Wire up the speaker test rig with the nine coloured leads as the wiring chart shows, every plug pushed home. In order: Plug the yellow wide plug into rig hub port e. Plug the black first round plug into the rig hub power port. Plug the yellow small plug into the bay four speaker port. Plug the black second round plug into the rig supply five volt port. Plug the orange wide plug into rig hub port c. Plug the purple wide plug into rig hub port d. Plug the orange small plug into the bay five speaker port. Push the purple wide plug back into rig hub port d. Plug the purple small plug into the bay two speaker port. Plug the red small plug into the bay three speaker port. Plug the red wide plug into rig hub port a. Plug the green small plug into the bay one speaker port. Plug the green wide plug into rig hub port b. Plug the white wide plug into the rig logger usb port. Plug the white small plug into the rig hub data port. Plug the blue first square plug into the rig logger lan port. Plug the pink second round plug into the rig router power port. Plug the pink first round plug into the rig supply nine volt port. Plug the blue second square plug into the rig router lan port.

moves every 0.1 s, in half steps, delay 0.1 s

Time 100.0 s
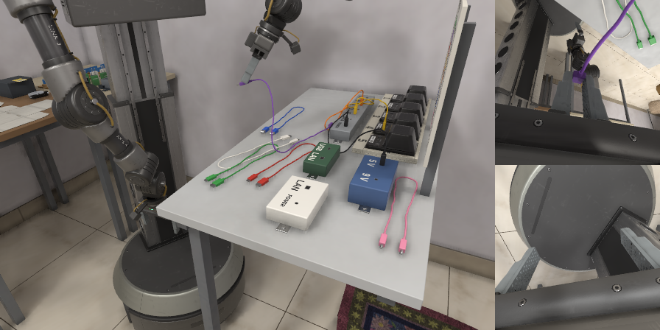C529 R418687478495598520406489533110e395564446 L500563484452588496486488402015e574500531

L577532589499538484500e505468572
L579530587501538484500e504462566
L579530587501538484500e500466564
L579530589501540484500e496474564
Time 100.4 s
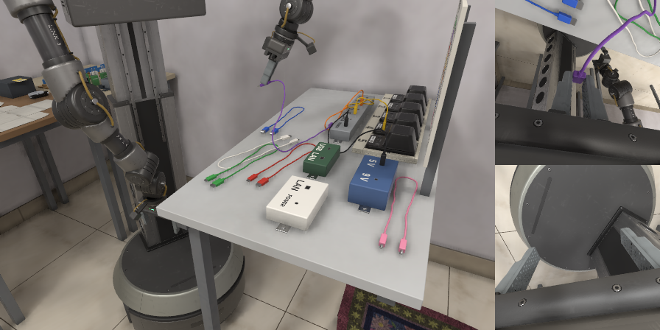C529 R418687478495598520406489533110e395564446 L514569499460592505464490407015e574495542

L575530591502542486500
L575530593504544488500
L573532593506546490500
L571534595510548492500
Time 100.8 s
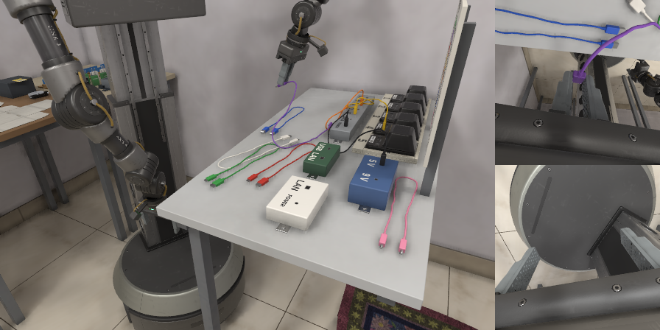C529 R418687478495598520406489533110e395564446 L530576520473594518435496424015e572489557

L569532597512550494500
L569532599514552497500
L567532598516552499500
L566532600518554499500
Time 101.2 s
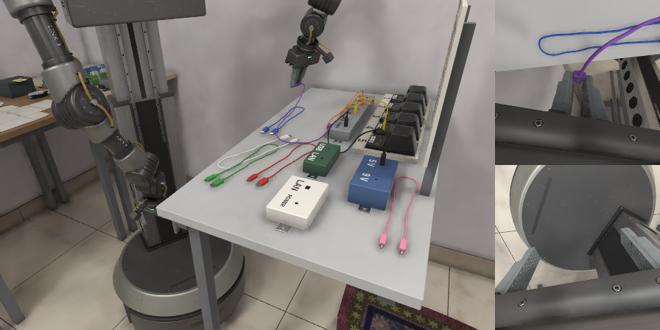C529 R418687478495598520406489533110e395564446 L543582539484592535414503450015e571488563

L564530600520554501500
L564528602522554501500
L562528602522552501500
L562528602522552501500
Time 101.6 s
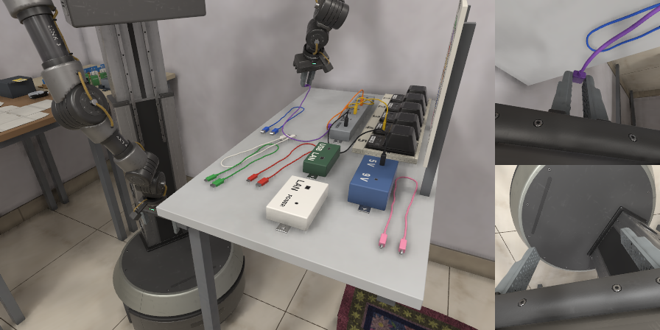C529 R418687478495598520406489533110e395564446 L554588556496587549402507480015e570489566

L560528600522552501500
L561532598522550501500
L559540594522550501500
L553552584520550501500e498522494
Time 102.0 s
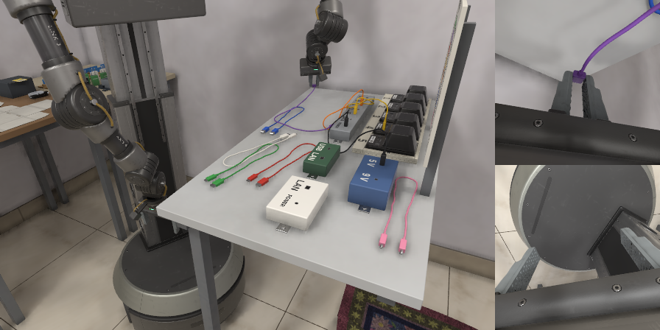C529 R418687478495598520406489533110e395564446 L568595579516578561402505519015e568492569

L544560570518548501500e496536488
L530560543514538500500e497544482
L513552520510524500500e495546486
L504532504504512500500e496528490
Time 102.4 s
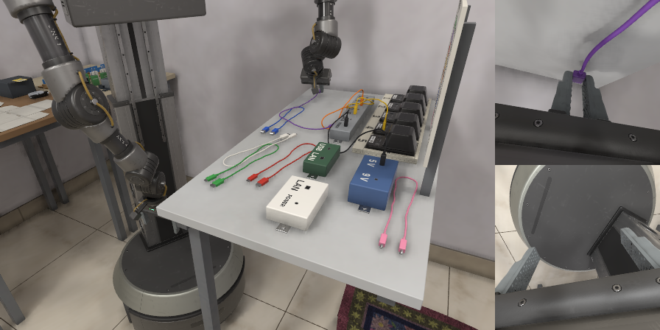C529 R418687478495598520406489533110e395564446 L574606589531571563410500544015e567499566

L500514500
hold
hold
hold
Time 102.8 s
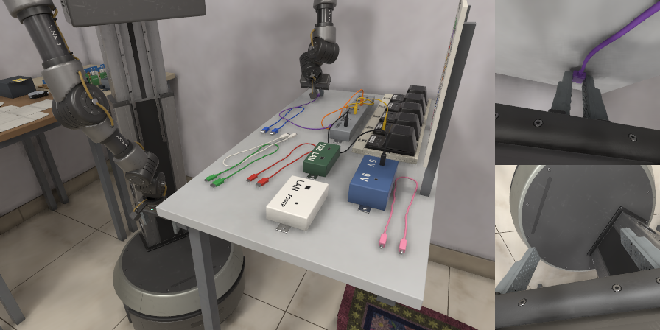C529 R418687478495598520406489533110e395564446 L574608589532571563411500546015e567501565

L500500498500500500510
hold
hold
hold
L490484494496496500500
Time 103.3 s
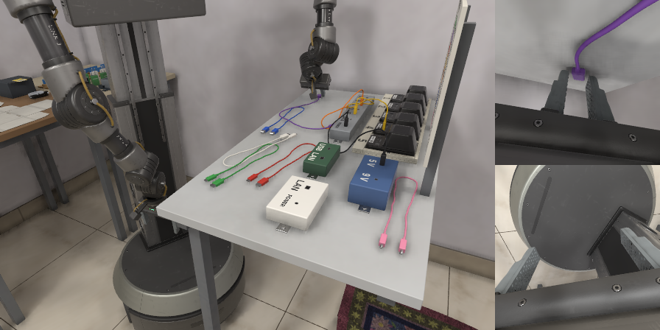C529 R418687478495598520406489533110e395564446 L574608589532571563411500546025e567501565

L477460485492488498500
L459442473486474494500
L439442462480458491500
L430448447476448489500
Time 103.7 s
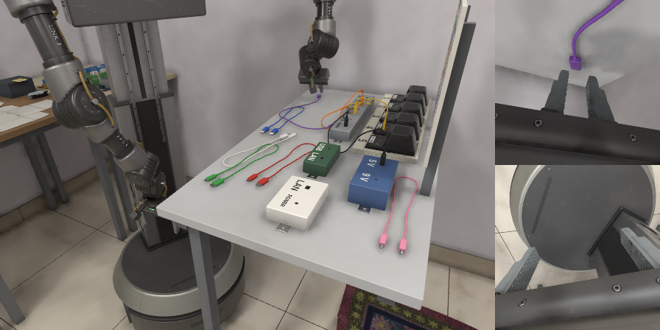C529 R418687478495598520406489533110e395564446 L570602586529573562408504538025e568496567

L430454433474444489500
L435460418472442489489
L441464406472442489500
L446466394472442489500
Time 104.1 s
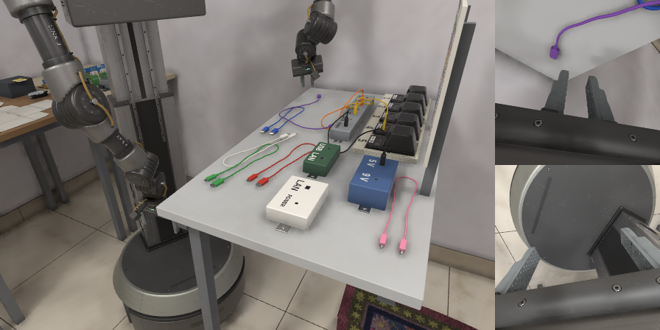C529 R418687478495598520406489533110e395564446 L556591571512583554401516497014e568489569

L454466384474444491500
L462468377474444491500
L471472373472444489500e513498462
L479476371472444489500e515494459
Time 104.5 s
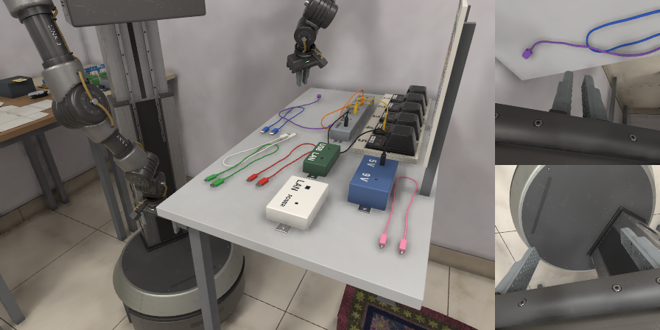C529 R418687478495598520406489533110e395564446 L548585549500592540411519457014e570489564

L487480367472444489500e518490455
L497490370472444489500e516492455
L507500372472444489500e512500456
L518518383472444489500e507508464
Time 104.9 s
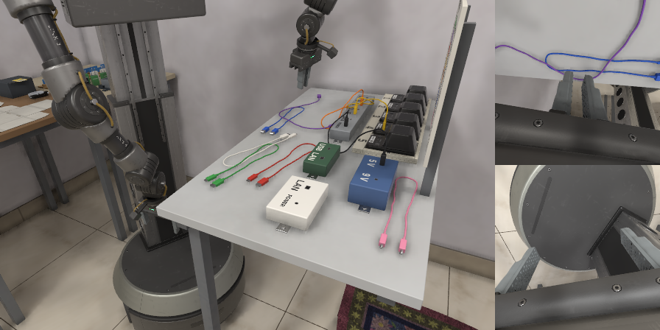C529 R418687478495598520406489533110e395564446 L546582526496597524432515428014e573488557

L526542393472446489500e505516470
L529566415474452491500e499530480
L528586443480464493500
L521588469488478496500
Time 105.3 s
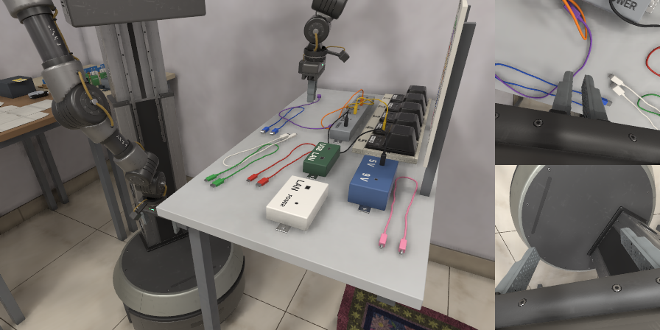C529 R418687478495598520406489533110e395564446 L551591504498600504466503406014e573493550

L512574488
L504548498
L500524502
hold
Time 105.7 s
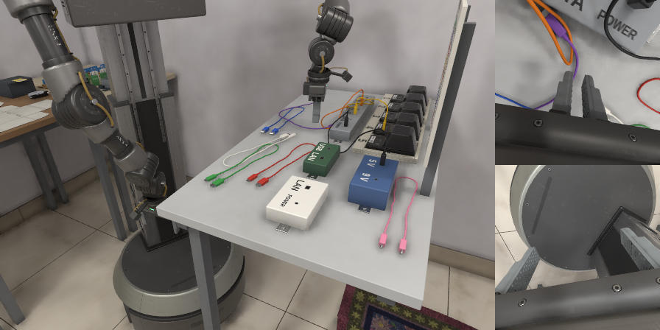C529 R418687478495598520406489533110e395564446 L553604501499600500473500404014e573499547

L500500502
hold
L500502500
L498514502500500498500
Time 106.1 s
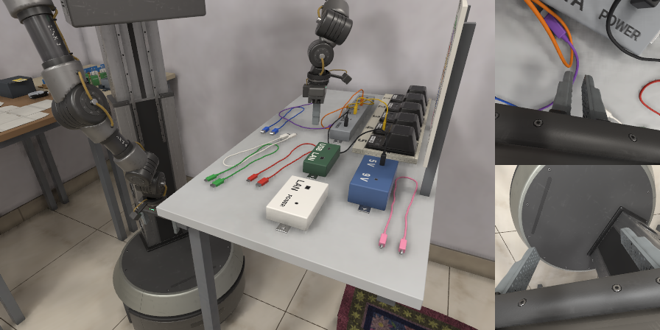C529 R418687478495598520406489533110e395564446 L553604501500600500472500404014e573499548

L496526504
L494532504
L498528502
L500516500
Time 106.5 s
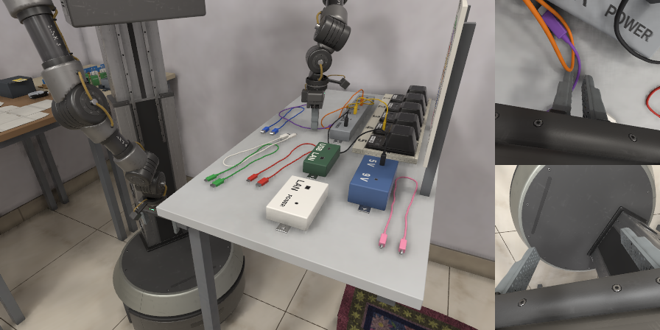C529 R418687478495598520406489533110e395564446 L553610502500600500472500404014e572502546

hold
hold
L500500500500500500486
hold
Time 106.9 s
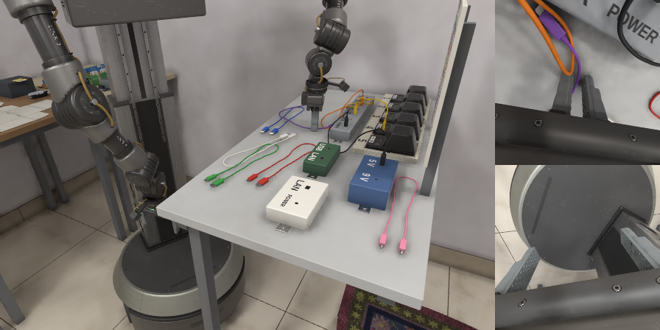C529 R418687478495598520406489533110e395564446 L553610502500600500472500404012e572502546

hold
hold
hold
hold
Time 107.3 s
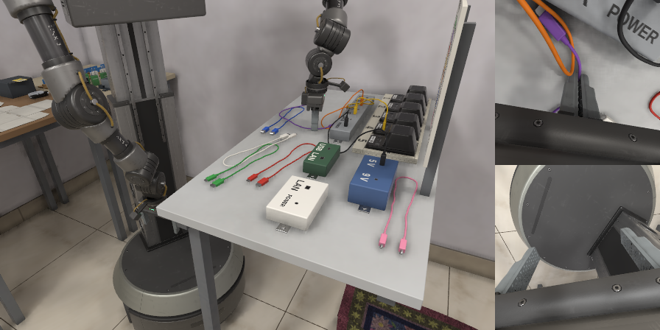C529 R418687478495598520406489533110e395564446 L553610502500600500472500404002e572502546

hold
L498492498500490500500
L498486494500482500500
L500484492500476500500
L500488490500476500500
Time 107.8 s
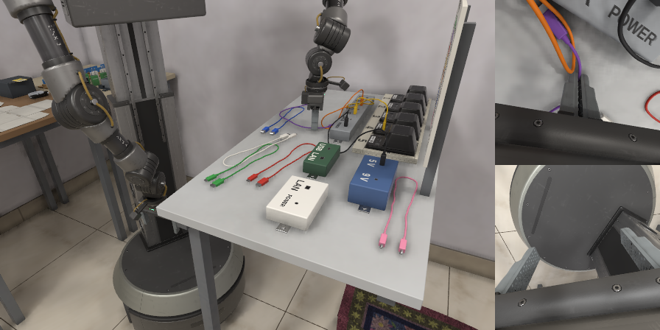C529 R418687478495598520406489533110e395564446 L553609501500600500478500402002e572502546

L500490488500476500500
L498492488500476500500
L500492490500476500500
L500492488500476500500
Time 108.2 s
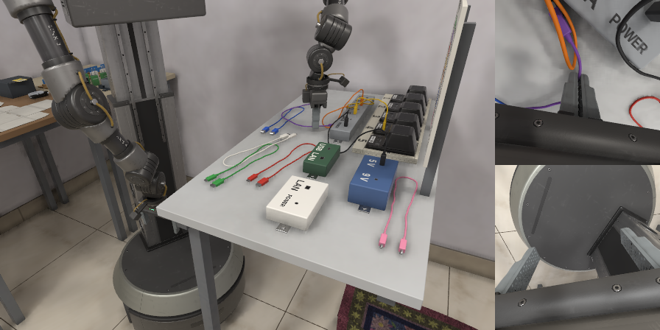C529 R418687478495598520406489533110e395564446 L553607499500600500496500400002e572502545

L500494488500478500500
L500494490500478500500
L502494490500476500500
L502494490500476500500
